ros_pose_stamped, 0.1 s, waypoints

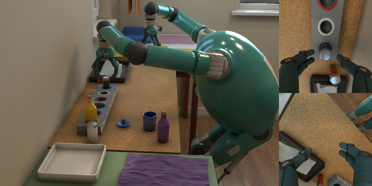R 412 -195 156, 0 0 -100, -75 66 0, 71, tips 0 -45 146, 12 43 147, -12 43 147. L 595 104 104, 0 -1 -100, 100 7 0, 57, tips 0 38 145, 12 -36 146, -12 -36 146. Base. Camera 189 1698 663, 14 -92 -37, -99 -15 0
right_pose: {position: {x: 0.4122, y: -0.1952, z: 0.1563}, orientation: {x: 0.415, y: -0.910, z: 0.002, w: 0.001}}
right_gripper: {position: 0.0711}
right_thumb: {thumb_x: 0.0000, thumb_y: -0.0449, thumb_z: 0.1457}
right_index: {index_x: 0.0115, index_y: 0.0433, index_z: 0.1469}
right_middle: {middle_x: -0.0115, middle_y: 0.0435, middle_z: 0.1469}
left_pose: {position: {x: 0.5949, y: 0.1042, z: 0.1036}, orientation: {x: 0.683, y: 0.730, z: -0.001, w: 0.003}}
left_gripper: {position: 0.0568}
left_thumb: {thumb_x: 0.0000, thumb_y: 0.0376, thumb_z: 0.1451}
left_index: {index_x: 0.0115, index_y: -0.0363, index_z: 0.1464}
left_middle: {middle_x: -0.0115, middle_y: -0.0364, middle_z: 0.1464}
base: {forward: 0.0000, left: 0.0000, turn_left: 0.000}

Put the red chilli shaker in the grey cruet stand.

right_pose: {position: {x: 0.4128, y: -0.1956, z: 0.1556}, orientation: {x: 0.419, y: -0.908, z: 0.003, w: 0.000}}
right_gripper: {position: 0.0712}
right_thumb: {thumb_x: 0.0000, thumb_y: -0.0447, thumb_z: 0.1456}
right_index: {index_x: 0.0115, index_y: 0.0435, index_z: 0.1468}
right_middle: {middle_x: -0.0115, middle_y: 0.0437, middle_z: 0.1468}
left_pose: {position: {x: 0.6071, y: 0.0869, z: 0.1161}, orientation: {x: 0.728, y: 0.686, z: -0.001, w: 0.003}}
left_gripper: {position: 0.0569}
left_thumb: {thumb_x: 0.0000, thumb_y: 0.0380, thumb_z: 0.1451}
left_index: {index_x: 0.0115, index_y: -0.0363, index_z: 0.1463}
left_middle: {middle_x: -0.0115, middle_y: -0.0371, middle_z: 0.1464}
base: {forward: -0.0003, left: -0.0001, turn_left: 0.000}
